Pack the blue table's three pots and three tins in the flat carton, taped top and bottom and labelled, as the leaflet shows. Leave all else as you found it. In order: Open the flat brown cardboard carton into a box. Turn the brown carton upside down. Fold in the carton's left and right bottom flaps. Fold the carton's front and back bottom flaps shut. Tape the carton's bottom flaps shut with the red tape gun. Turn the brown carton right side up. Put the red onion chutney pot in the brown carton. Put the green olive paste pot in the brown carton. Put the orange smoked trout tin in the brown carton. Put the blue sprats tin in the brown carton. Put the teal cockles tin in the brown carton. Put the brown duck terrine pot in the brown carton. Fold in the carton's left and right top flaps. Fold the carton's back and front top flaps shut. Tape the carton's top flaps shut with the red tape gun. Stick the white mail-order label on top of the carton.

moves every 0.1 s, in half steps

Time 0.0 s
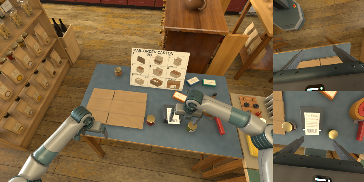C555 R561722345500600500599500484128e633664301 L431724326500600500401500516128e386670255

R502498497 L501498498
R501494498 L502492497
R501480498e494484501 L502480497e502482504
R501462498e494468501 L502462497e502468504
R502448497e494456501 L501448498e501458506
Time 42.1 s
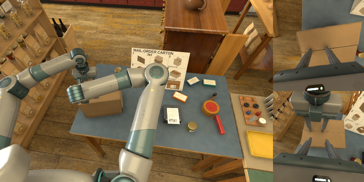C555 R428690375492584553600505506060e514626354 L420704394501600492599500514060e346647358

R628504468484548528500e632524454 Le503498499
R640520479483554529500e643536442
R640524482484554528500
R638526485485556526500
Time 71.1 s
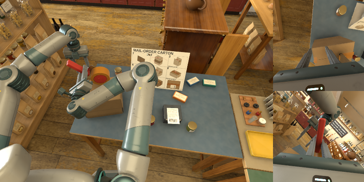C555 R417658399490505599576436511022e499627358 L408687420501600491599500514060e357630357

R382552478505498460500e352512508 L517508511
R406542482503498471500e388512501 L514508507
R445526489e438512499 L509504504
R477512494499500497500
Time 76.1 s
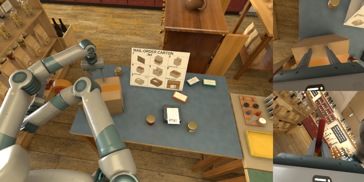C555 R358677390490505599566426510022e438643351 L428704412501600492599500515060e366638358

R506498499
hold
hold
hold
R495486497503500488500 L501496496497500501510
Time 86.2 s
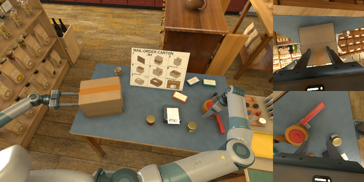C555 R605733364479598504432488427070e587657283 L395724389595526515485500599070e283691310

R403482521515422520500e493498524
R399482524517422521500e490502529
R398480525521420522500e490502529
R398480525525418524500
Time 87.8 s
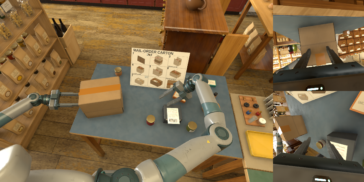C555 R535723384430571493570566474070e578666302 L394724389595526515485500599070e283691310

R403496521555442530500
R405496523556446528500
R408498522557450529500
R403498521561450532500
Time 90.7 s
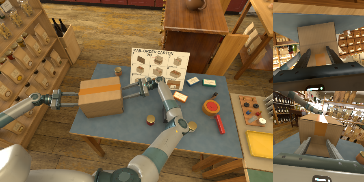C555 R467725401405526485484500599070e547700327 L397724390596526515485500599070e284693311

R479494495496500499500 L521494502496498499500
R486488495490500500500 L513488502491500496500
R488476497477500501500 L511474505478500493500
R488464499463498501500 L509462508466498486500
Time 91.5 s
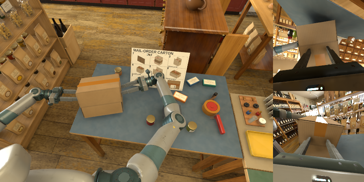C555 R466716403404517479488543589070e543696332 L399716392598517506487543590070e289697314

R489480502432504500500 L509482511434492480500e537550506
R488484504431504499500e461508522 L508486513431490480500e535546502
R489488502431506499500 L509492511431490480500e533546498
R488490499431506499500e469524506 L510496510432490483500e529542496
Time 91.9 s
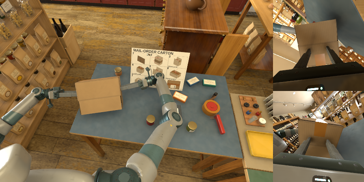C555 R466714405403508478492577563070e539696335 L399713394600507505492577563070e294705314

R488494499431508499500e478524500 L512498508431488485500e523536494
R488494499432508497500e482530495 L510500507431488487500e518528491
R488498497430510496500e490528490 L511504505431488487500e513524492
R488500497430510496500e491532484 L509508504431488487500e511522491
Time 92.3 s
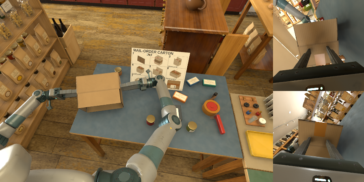C555 R466714405401503483498597525070e538701333 L399714396600500510497597525070e297711311

R489504495431510495500e497528483 L511508502432488490500e507518490
R491504496432510493500e498530482 L512510501431490492500e501508491
R492506494432510493500 L510512500430490493500e498506492
R492508494431512492500 L511516498430490493500e493498493
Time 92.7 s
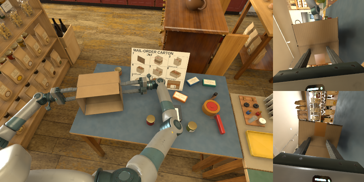C555 R466716405401502489504598482070e540705328 L399715396599499516504598482070e296713308

R493510493432512490500 L511518495430490496500e485486497
R493510493433512488500 L511518495431490499500e482476502
R491512492433512488500 L510520492431492499500e486480503
R492514490432512486500 L510522492431492499500e487478508
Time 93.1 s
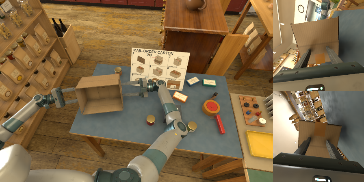C555 R466720404400507495509582443070e546704324 L399719396597505522509582443070e293711307

R492516490432510486500 L510524490430494501500
R492518490434510484500 L511524488430494501500
R492520490432510483500 L511526488430496503500
R493522488433508481500 L511528488430498503500
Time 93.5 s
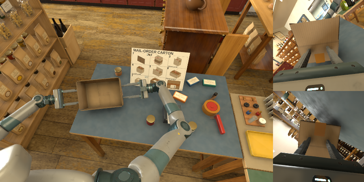C555 R467724403401516495512549414070e550701323 L399723395596514522512550414070e289705308

R493526488436508483500 L511532488433500503500
R492532490441506484500 L511536488437500503500
R492538490445504485500 L512542486442502504500
R491540492451504486500e480490523 L511542488449502504500e521496526
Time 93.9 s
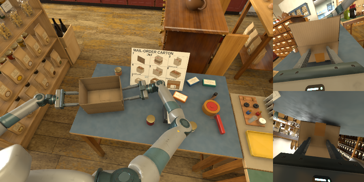C555 R467730401403524490513514402070e550698325 L399730394596523516513514402070e289699312

R490534493465504491500 L510536490463504501500e523506520
R493522496478504493500 L508524491477504501500
R501510498 L500514490
R513502502 L488504489
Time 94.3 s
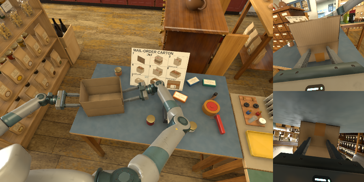C555 R468735401404526488513500401070e548697327 L399734393596526512512500401070e290699314

R522500503 L478502490
R528498502 L473500494
R519498501 L482500495500500500500
hold
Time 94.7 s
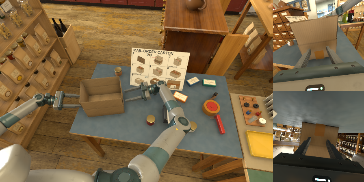C555 R472735401404526489512500401070e549697327 L395735392596526511512500401070e289699312

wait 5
L501496498
hold
hold
hold
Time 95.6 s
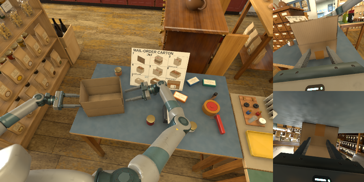C555 R472735401404526489512500401070e549696327 L395735392596526511512500401070e289699312

R505478496500500500540 L495480497500500500516
R511458498503498499540 L490462493502502501500
R516432501518494498540 L484452477512516508500
R517416504539486495540 L483456454523532516500
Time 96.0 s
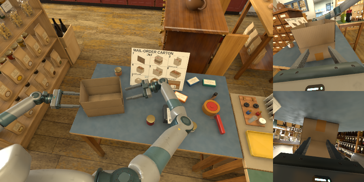C555 R474727402405528488514506401070e551694326 L394729390596528507506504400086e287696312

R514406507561480493540 L483466436535548524500
R509402511572474491540e512444518 L482480423541558528500
R498408511576470491514e504446522 L481488417544564532500
R487412508574466490500 L480490419544564532500
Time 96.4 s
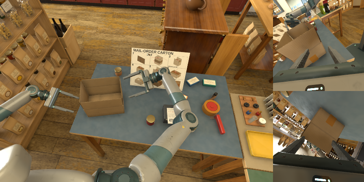C555 R475710404409539488531546417122e554684328 L390725377588545484470527409086e285688315

R472416505574464490500 L483492421544566532500e506448533
R463416504574462490500 L486494421545566533500
R454420503576458491500 L494496423547568534500
R449424504574454490500 L502496429547568534500
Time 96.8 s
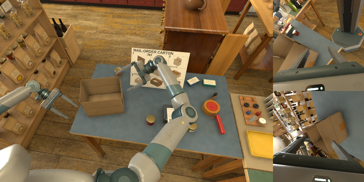C555 R468696405415551487551574457122e552676333 L388724363566568469431540440086e286679320

R440432503573452492500 L512498436547568534500
R436442502572450491500 L519500443547568534500
R428456499569448491500e449464543 L528502449546568531500
R419468498567446490500 L533502452546568531500
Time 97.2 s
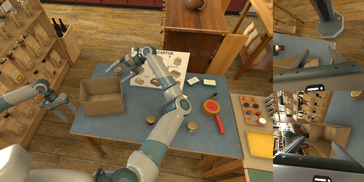C555 R456686406423562486561578511122e545670341 L392725353537588471407534487086e292672329

R412484498566444489500 L536502454548568533500
R406494497564442490500 L536502457548566533500
R403502497562440491500 L537502460545564533500
R402506494559438492500 L535500463542560531500e593462566
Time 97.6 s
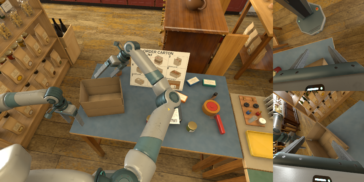C555 R439685406433572486552560561122e532666349 L399726346508599490407511534086e307666342

R404506495557438490500 L525500474531544521500
R407508495554438491500 L514498483518526512500
R406508497552436492500
R403510497550432490500e401472532 L501498496
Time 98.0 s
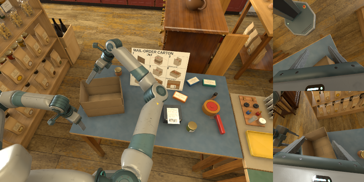C555 R422687406443581487523531592122e517663356 L401726343500600501413499549086e317662348

R401512496548428489500
R404510495546428490500
R417508494537438491500
R436506495529450493500
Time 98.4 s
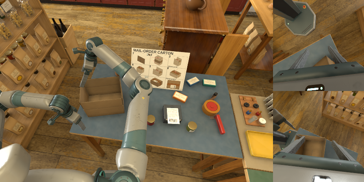C555 R405689406454588486482506598122e498658360 L401726343500600500413500549086e317662348

R463502497519470496500
R485500497
hold
hold
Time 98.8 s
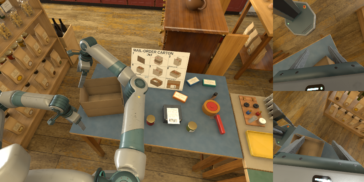C555 R402690406456589488473500596122e492657361 L401726343500600500413500549086e317662348

hold
hold
B501495499
B503486496
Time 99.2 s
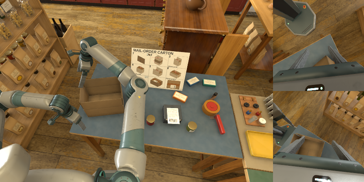C555 R403690406456589488473500596122e494657361 L402726343500600500413500549086e318662348

B506476494
B508466491
B509457489
B510449487
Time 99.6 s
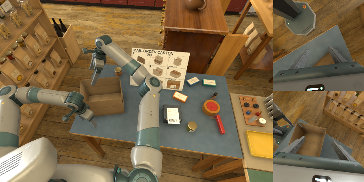C555 R425690411456589489476500597122e511657363 L422726348500600500414500551086e335662354

B512444486
B513439485
B513436483
B514434483
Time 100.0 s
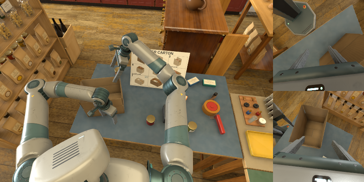C555 R460690417455589491481500598122e542657364 L454726354500600500417500556086e366662364

B514434483
B514435483
B513438483
B512443485
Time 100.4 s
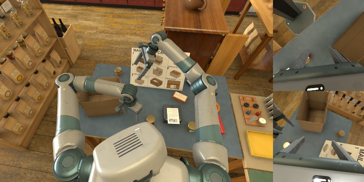C555 R497690421455589494486500599122e577657364 L488726358500600500420500560086e401662373

B511449487
B509456489
B508464491
B506473493
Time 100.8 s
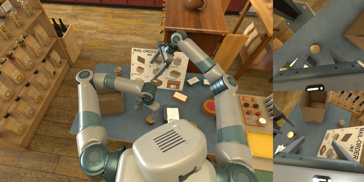C555 R521690422454589495489500599122e601657363 L510725360500600500422500562086e425662378

B504483495
hold
hold
hold
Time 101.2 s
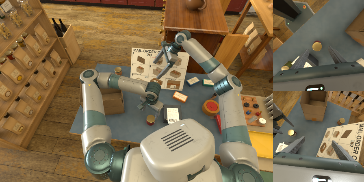C555 R524690423454589495489500599122e606657363 L513726361500600500422500563086e431662379

hold
hold
hold
hold
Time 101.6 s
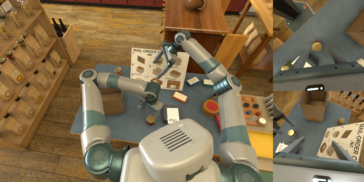C555 R524690423455589495489500599122e606657363 L513726361500600500422500563086e431662379

hold
hold
L509520497
L518544495500502500500
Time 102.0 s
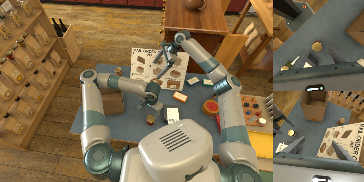C555 R524690423455589495489500599122e606657363 L514728361500600500422500563086e431662379

L521566495
L514576497
L508578498
L502574497
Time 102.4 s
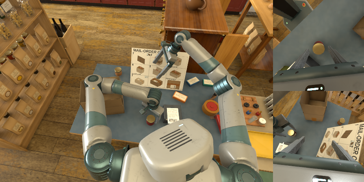C555 R524690423455589495489500599122e606657363 L516741360500600500423500563086e434672379

L501558498
L499540497
L501520498
hold
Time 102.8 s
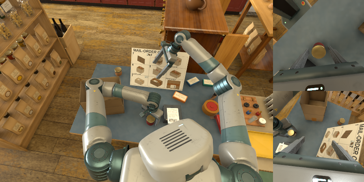C555 R524690423455589495489500599122e606657363 L516749360500600500423500563086e434677377

hold
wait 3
L502498497
hold
hold
